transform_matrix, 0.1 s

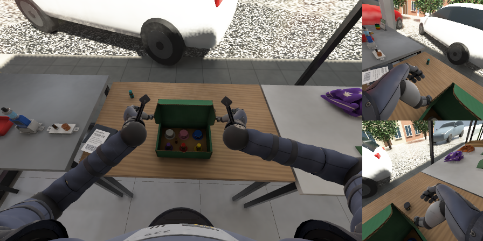R 520 -181 188, 62 32 -71, 45 -89 -1, 52, tips 14 14 124, 21 80 125, 4 81 125, -12 81 122, -27 83 109. L 532 151 187, 60 -36 -71, -51 -86 1, 52, tips 15 -14 124, 21 -81 125, 4 -81 125, -12 -82 121, -28 -83 110. Base. Head 0 54. Camera 123 0 706, 58 0 -81, 0 -100 0
right matrix: 0.639 0.449 0.624 0.520 0.315 -0.893 0.321 -0.181 0.701 -0.008 -0.713 0.188; gripper: 0.052; thumb: 0.014 0.014 0.124; index: 0.021 0.080 0.125; middle: 0.004 0.081 0.125; ring: -0.012 0.081 0.122; little: -0.027 0.083 0.109
left matrix: 0.617 -0.509 0.600 0.532 -0.360 -0.861 -0.361 0.151 0.700 0.007 -0.714 0.187; gripper: 0.052; thumb: 0.015 -0.014 0.124; index: 0.021 -0.081 0.125; middle: 0.004 -0.081 0.125; ring: -0.012 -0.082 0.121; little: -0.028 -0.083 0.110
base: 0.000 0.000 0.000
head: 0.001 0.950

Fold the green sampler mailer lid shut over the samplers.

right matrix: 0.592 0.576 0.563 0.524 0.407 -0.817 0.409 -0.174 0.696 -0.013 -0.718 0.189; gripper: 0.054; thumb: 0.014 0.012 0.124; index: 0.021 0.081 0.125
left matrix: 0.563 -0.631 0.534 0.535 -0.447 -0.776 -0.445 0.143 0.695 0.012 -0.719 0.188; gripper: 0.054; thumb: 0.015 -0.013 0.125; middle: 0.004 -0.080 0.125; ring: -0.013 -0.081 0.121
head: 0.000 0.948
